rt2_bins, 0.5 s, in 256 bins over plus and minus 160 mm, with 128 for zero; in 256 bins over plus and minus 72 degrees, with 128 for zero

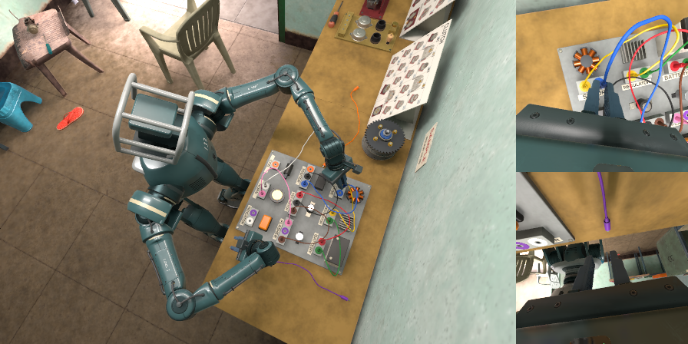R 319 -194 80, -68 -1 -73, 5 -100 -3, 28. L 613 160 122, 39 -18 -90, -42 -91 -1, 10. Base. Camera 555 -267 1231, -22 30 -93, 91 39 -9

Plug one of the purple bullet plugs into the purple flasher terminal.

0 126 117 96 124 147 125 191 127 127 90 122 114 135 255 128 128 128
